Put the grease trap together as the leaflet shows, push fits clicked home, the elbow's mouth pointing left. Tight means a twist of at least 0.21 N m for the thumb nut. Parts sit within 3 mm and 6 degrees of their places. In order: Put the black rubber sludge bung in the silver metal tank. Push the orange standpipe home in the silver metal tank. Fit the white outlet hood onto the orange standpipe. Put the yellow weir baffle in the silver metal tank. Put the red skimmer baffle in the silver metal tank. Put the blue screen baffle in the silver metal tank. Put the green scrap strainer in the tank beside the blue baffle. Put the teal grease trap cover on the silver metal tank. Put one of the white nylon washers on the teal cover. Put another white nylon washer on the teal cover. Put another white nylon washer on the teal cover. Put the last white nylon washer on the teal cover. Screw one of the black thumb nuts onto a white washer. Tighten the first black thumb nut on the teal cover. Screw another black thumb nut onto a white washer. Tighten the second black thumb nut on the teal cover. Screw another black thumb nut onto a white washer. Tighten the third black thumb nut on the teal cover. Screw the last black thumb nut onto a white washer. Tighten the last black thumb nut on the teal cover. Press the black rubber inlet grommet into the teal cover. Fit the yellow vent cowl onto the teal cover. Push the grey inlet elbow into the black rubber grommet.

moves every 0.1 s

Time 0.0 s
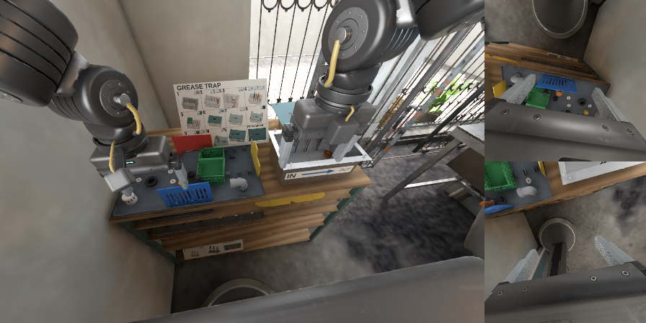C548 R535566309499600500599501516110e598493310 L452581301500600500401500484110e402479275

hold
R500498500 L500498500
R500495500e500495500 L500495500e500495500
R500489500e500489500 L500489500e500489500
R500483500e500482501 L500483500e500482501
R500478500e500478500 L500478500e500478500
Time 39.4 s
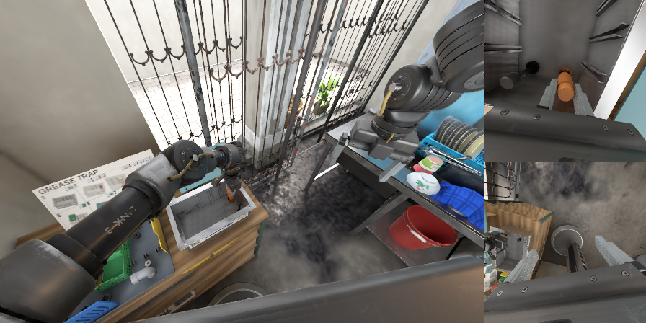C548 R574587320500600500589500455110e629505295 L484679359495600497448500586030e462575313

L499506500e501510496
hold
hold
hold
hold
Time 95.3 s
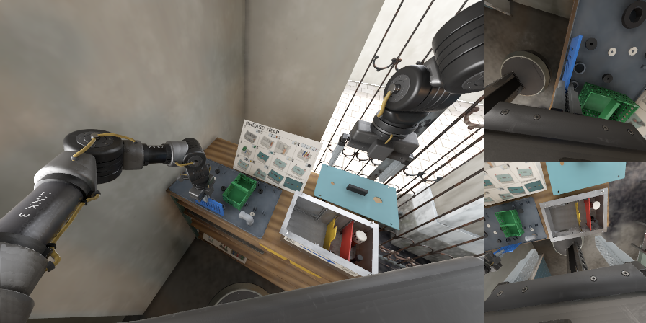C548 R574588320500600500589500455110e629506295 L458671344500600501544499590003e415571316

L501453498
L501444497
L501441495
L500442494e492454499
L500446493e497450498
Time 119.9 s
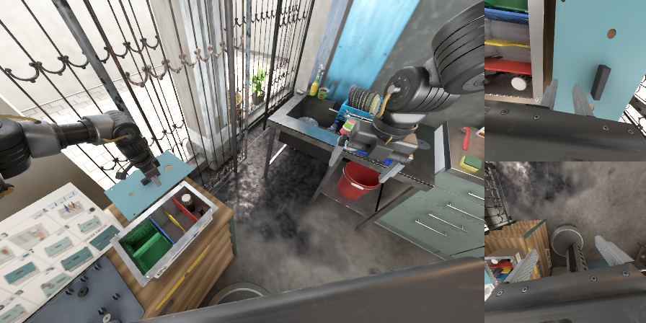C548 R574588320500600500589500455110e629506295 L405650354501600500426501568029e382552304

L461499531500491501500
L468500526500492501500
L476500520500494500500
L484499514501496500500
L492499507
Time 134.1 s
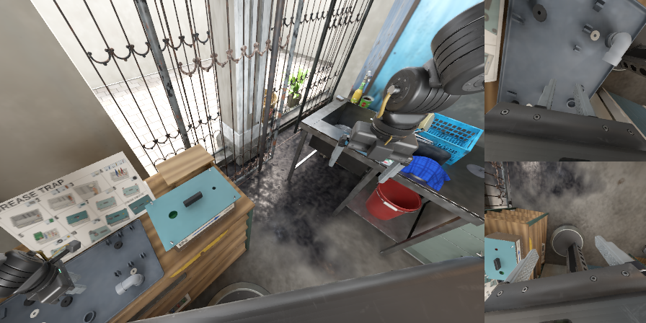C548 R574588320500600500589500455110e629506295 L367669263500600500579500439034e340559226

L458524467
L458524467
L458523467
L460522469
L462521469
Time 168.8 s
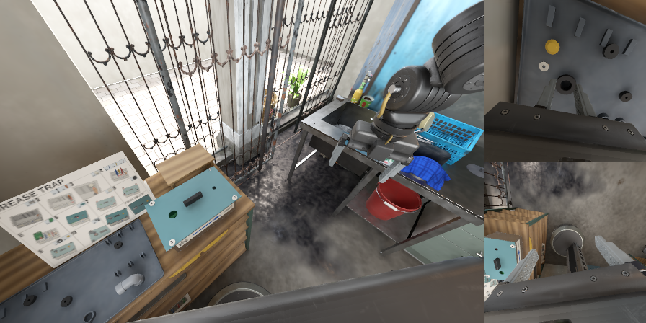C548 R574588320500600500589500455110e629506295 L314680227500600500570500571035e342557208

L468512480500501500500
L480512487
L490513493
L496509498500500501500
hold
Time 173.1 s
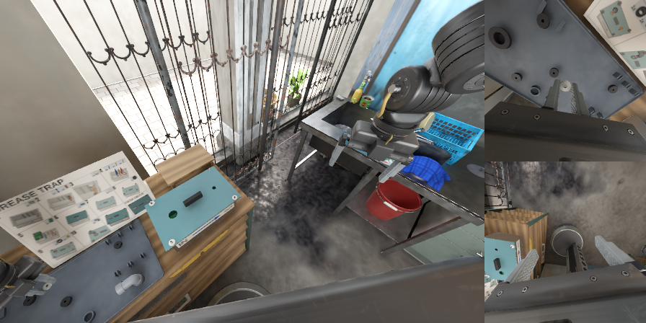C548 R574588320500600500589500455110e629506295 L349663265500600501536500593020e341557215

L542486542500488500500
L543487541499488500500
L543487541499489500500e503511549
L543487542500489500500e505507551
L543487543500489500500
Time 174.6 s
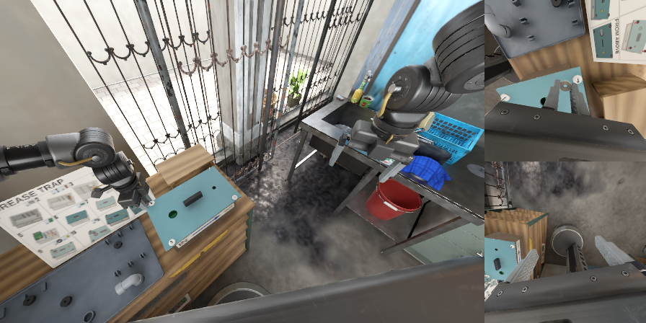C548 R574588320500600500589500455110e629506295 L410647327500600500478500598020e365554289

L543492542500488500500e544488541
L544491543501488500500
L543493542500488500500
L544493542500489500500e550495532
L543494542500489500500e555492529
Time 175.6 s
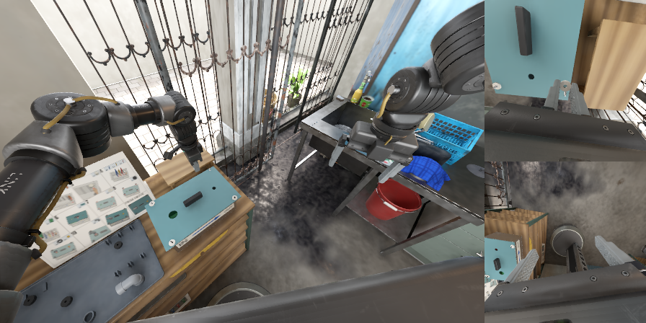C548 R574588320500600500589500455110e629506295 L451641368501600500443501582020e417551318

L534498534500491501500
L526502527500493501500
L516507516501496500500
L507511507
L500510502
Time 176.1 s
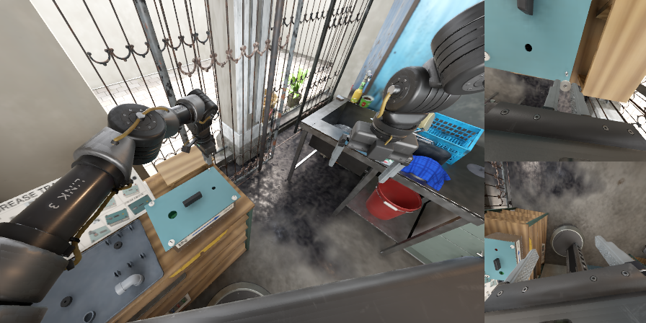C548 R574588320500600500589500455110e629506295 L460644377500600500436500577020e443557319

hold
hold
hold
hold
hold
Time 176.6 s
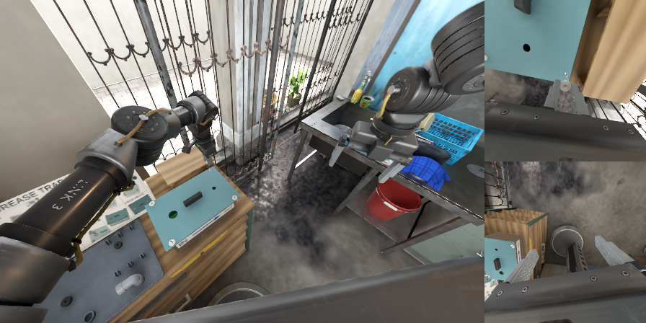C548 R574588320500600500589500455110e629506295 L460644377500600500436500577020e444558319

L499506500
L499513500
L499519499
L499520500
L500517500e506514498
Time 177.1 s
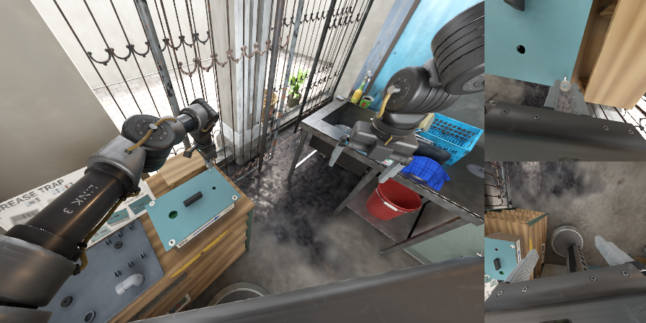C548 R574588320500600500589500455110e629506295 L459651377500600500436500577020e447563318

L500514500e506512498
L500509500e504508498
L499507500e505507499
Le503504499
hold
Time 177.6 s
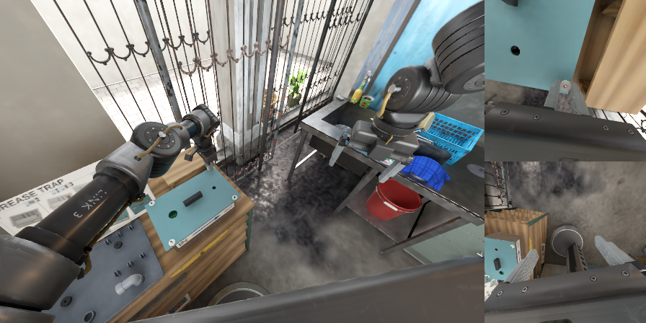C548 R574588320500600500589500455110e629506295 L459655377500600500436500577020e449567317

L500500500
hold
hold
L500503500
L500507500
L501509500
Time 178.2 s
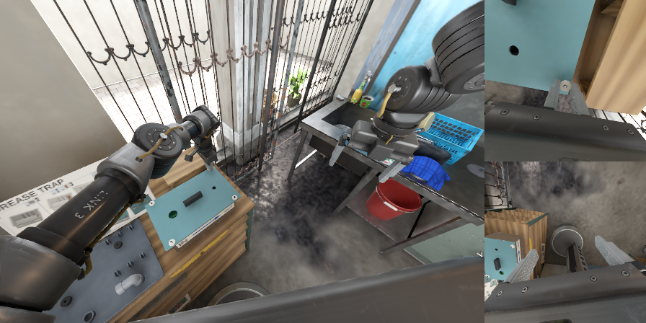C548 R574588320500600500589500455110e629506295 L460656377500600500436500577020e450568317

L500508500500500501510
L500504500500500500509
hold
hold
hold
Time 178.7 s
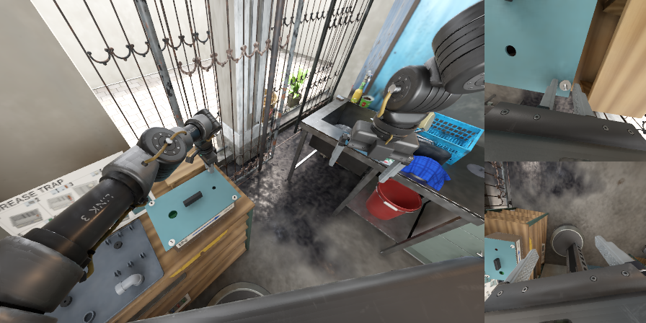C548 R574588320500600500589500455110e629506295 L460658377500600500436500577029e451570317

hold
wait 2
L500491500
L499481499500499500512
L494471494e465471509
L489465487e446464510
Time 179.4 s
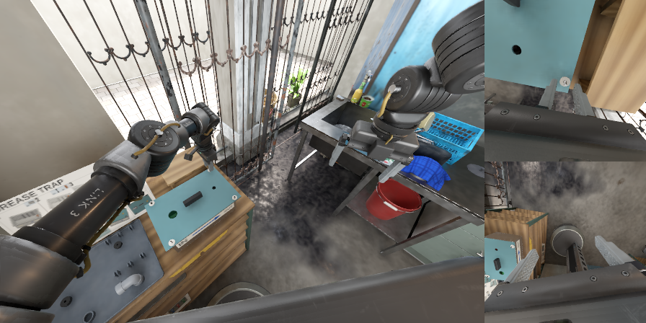C548 R574588320500600500589500455110e629506295 L459652376500600500435500576039e446565318

L478470477e426469506
L468482466500501500500e419477498
L460495458e419484490
L458501454e426488485
L459504454e435494482
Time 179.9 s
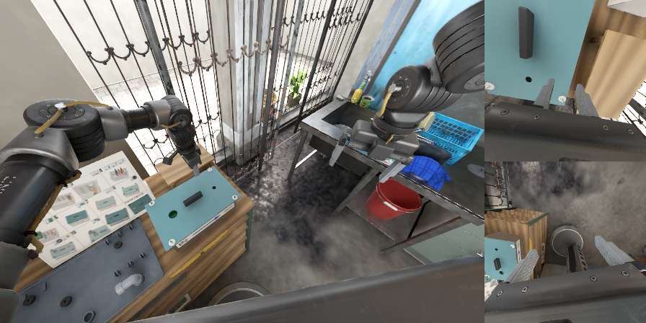C548 R574587320500600500589500455110e630506295 L445644361500600501436499577041e410553316

L459505454
L458506453
L458506453
L458507454
L459507455
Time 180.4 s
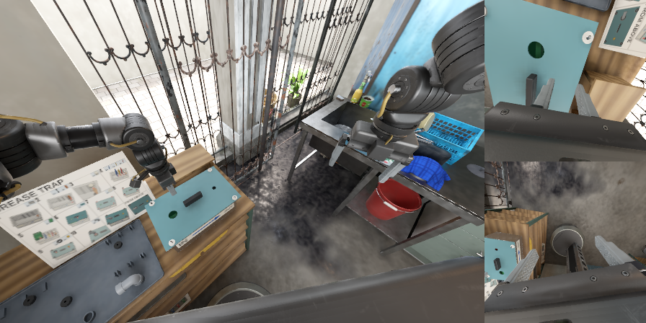C548 R574588320500600500589500455110e629506295 L425647339500600501436499577041e382554303

L459508456e456501466
L460509456e460501466
L459509455
L460509456
L458511455
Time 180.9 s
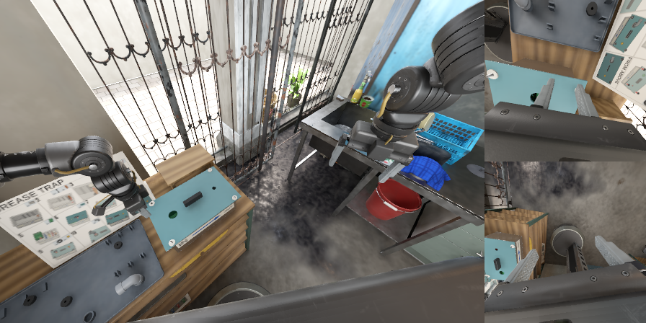C548 R574588320500600500589500455110e629506295 L406651318500600501436500577041e362555285

L459512456
L460512456
L461512457
L460513457
L459514456
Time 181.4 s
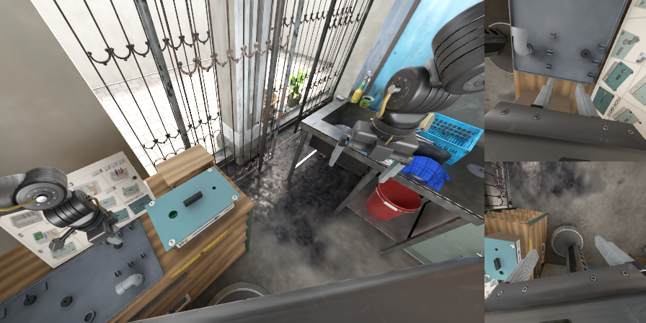C548 R574588320500600500589500455110e629506295 L386657297500600500436500577041e347559261

L460514457
L460515457
L460515457
L460516457
L461517457
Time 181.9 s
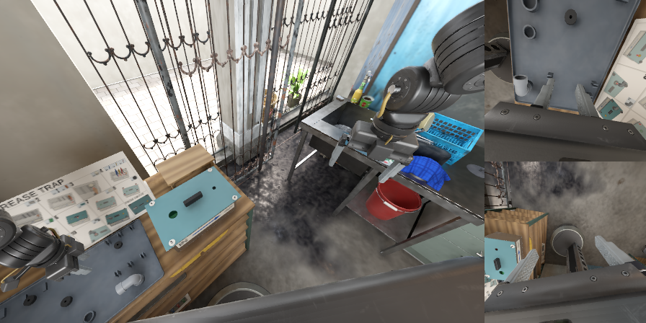C548 R574588320500600500589500455110e629506295 L367664276500600500436500577041e341560233

L461517458
L463518460
L465521462
L472525470
L481528480
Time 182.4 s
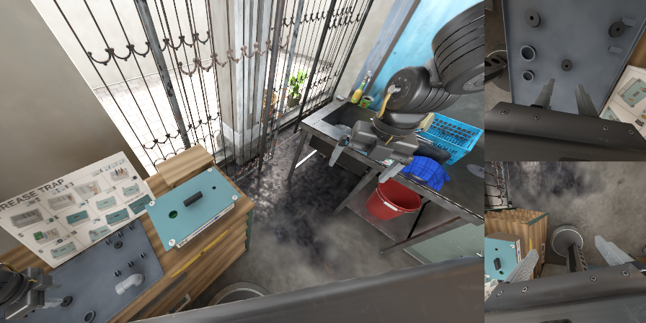C548 R574588320500600500589500455110e629506295 L351674257500600500436500577041e341559217

L490526490
L496521496
L499513499
hold
hold
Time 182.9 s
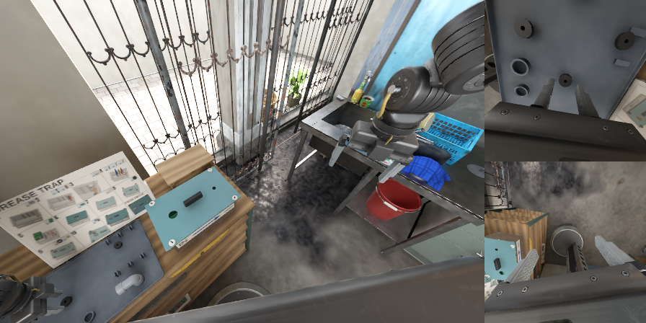C548 R574588320500600500589500455110e629506295 L348683254500600500436500577041e341561220

hold
hold
L500508501
L500516501
L500520501
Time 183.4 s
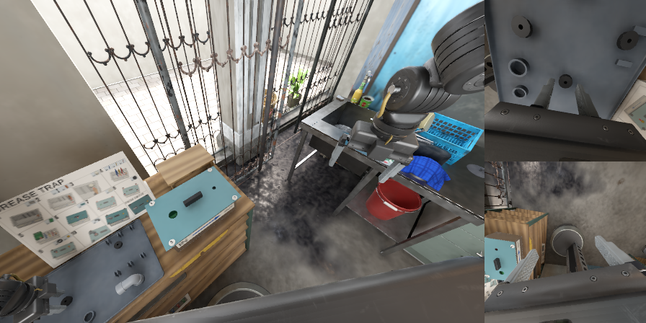C548 R574588320500600500589500455110e629506295 L348686255500600500436500577041e341563223

L500517501
L500510500
hold
hold
L500500500500500500460
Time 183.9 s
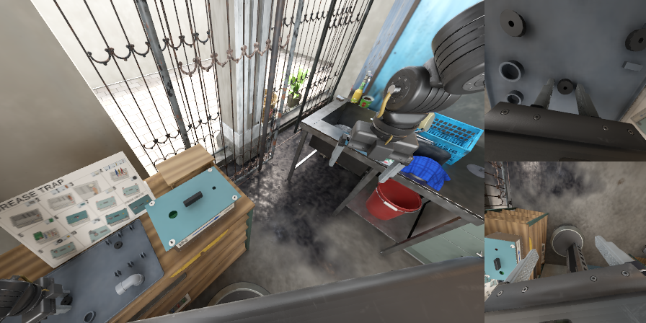C548 R574588320500600500589500455110e629506295 L348690255500600500436500577041e341565226

L500500500
hold
hold
hold
hold
L501491500
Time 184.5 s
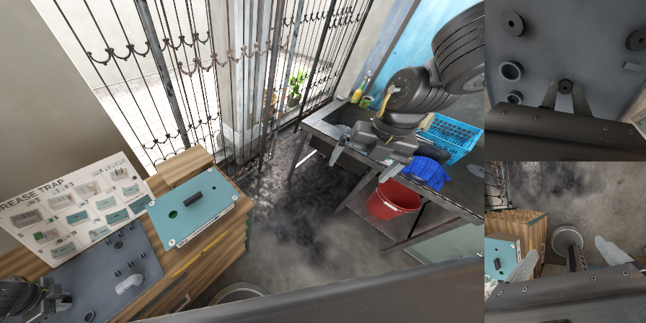C548 R574588320500600500589500455110e629506295 L348690255500600500436500577026e341565226

L503481501500499500500
L512469505500498500500
L523464510500496500500
L536466516500494500500
L545474519499493500500
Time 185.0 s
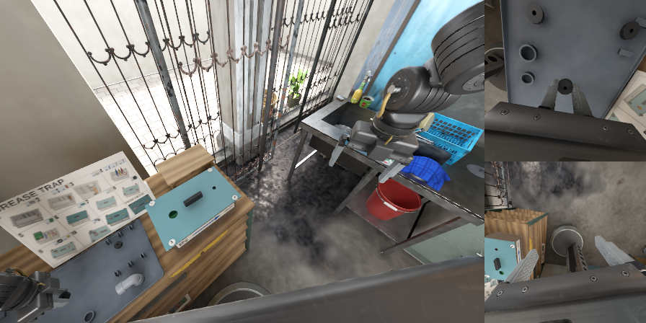C548 R574588320500600500589500455110e629506295 L355677258500600501432499573026e341560220

L551479523499492500500
L552482524500492500500
L552482524500491500500
L552482522500491499500
L552481522500491499500
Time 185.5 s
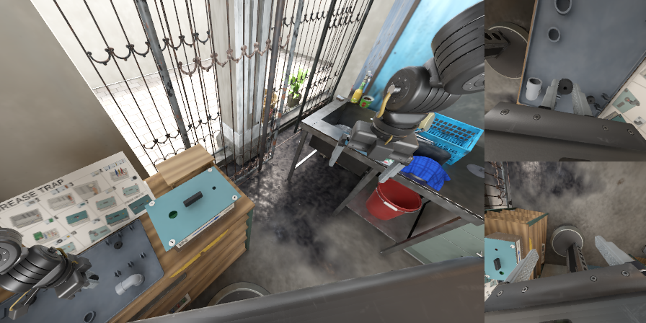C548 R574588320500600500589500455110e629506295 L380668269500600500423499563026e341564235

L553481522500491500500e513505562
L552482522499492500500
L552481523499492500500
L552482523499491500500
L552481523500491500500e540489575
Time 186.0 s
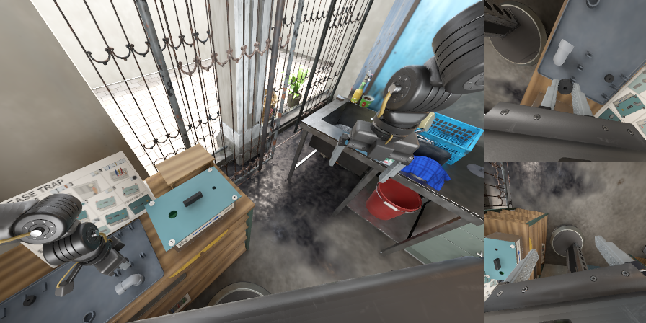C548 R574588320500600500589500455110e629505295 L405658280500600500415500552026e351565266

L551482522500491500500e545481573
L552481522500491500500e552473570
Re500501500 L550482521499491500500e553476559
L548483520500492499500e552477548
L540489516500493499500e541487534
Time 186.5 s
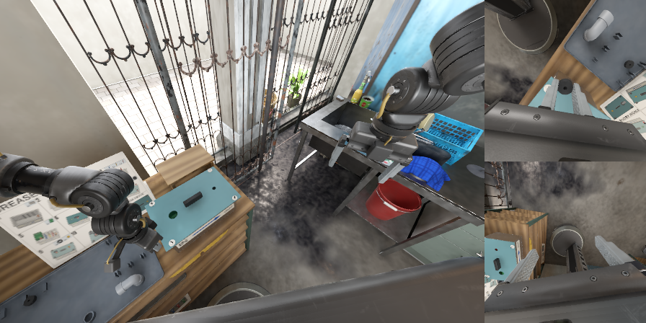C548 R574588320500600500589500455110e629506295 L428650291499600500408499539026e374555298

L532493513500495499500
L519502508500496500500
L508509504
L501509501
hold
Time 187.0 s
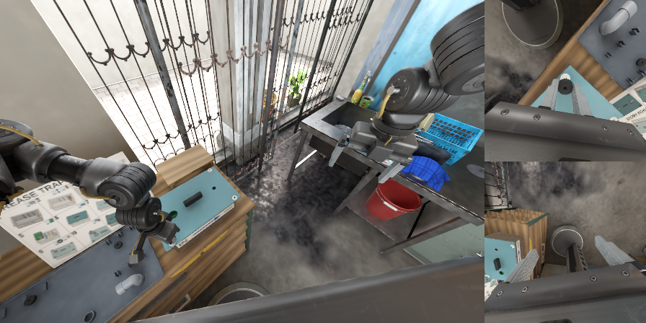C548 R574588320500600500589500455110e629506295 L437651295500600500406500534026e384556305

hold
hold
hold
L500502500
L500504500
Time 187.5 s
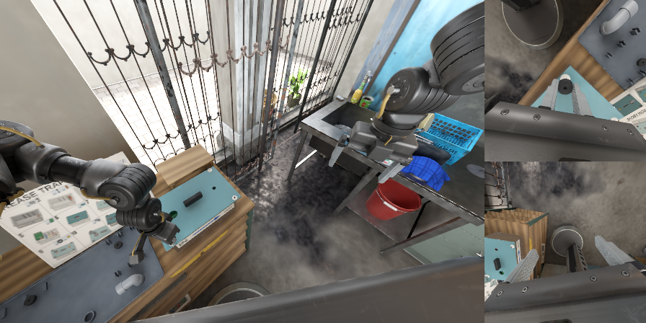C548 R574588320500600500589500455110e629506295 L437651295500600500406500534026e384556305

L500506499
L500506499
L500506499
L500506500
L500505500
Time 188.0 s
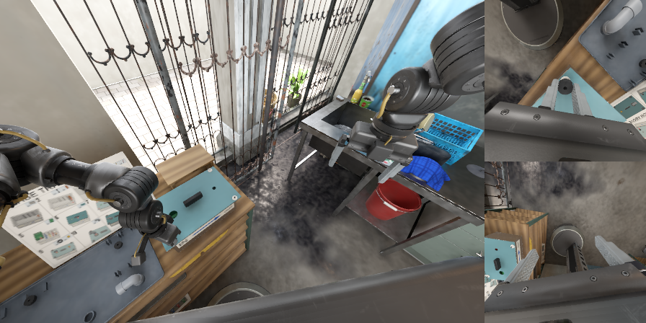C548 R574588320500600500589500455110e629506295 L437654294500600500406500534026e384559305

L500505500
hold
L499502500
hold
hold
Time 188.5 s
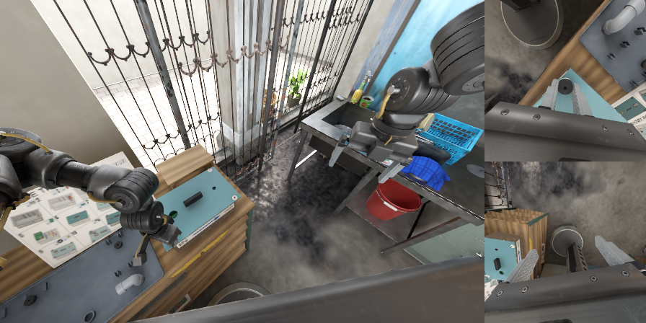C548 R574588320500600500589500455110e629506295 L437656295500600500406500534026e384561304

hold
hold
L500501500
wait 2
L500502500500523500500
L500502500500546500500
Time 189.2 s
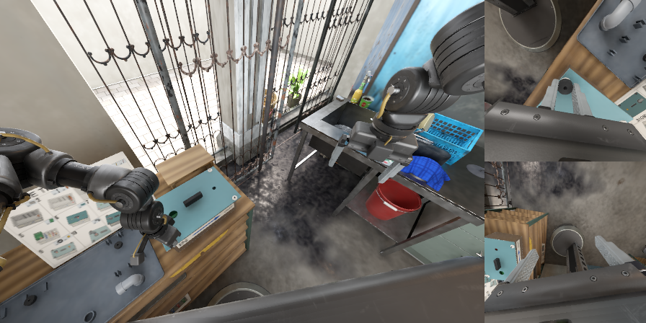C548 R574588320500600500589500455110e629506295 L437656295500600500413500550026e384561304

L500502500500560500500
L500502500500562500500e500499501
L500502500500563500500
L500502500500562500500
L500502500500562500500
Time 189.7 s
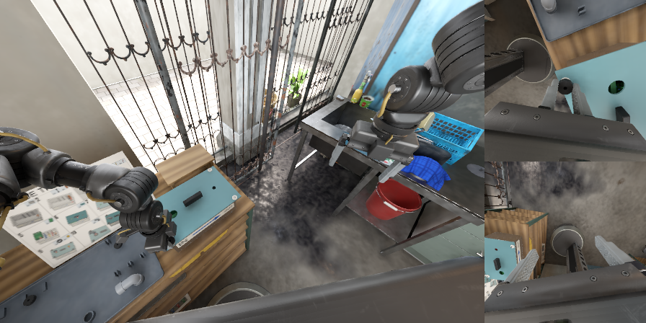C548 R574588320500600500589500455110e629506295 L437655295500600500496500600026e383560304

L500502500500563500500
L500502500500563500500e501499501
L500502500500562500500
L500502500500562500500
L500502500500562500500
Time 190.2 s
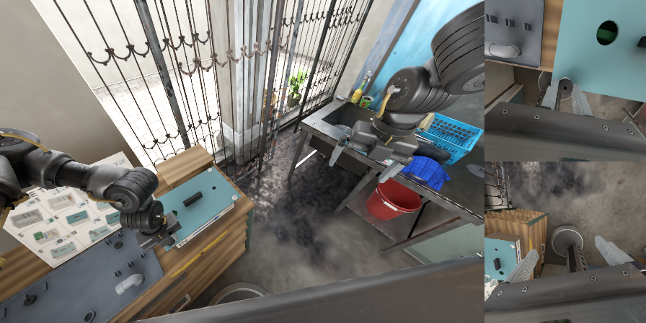C548 R574588320500600500589500455110e629506295 L437655294500600500583500555026e383560304

L500502500501562500500
L500502500501563500500
L500502500500562500500e501500501
L500502500500562500500
L500502500500562500500
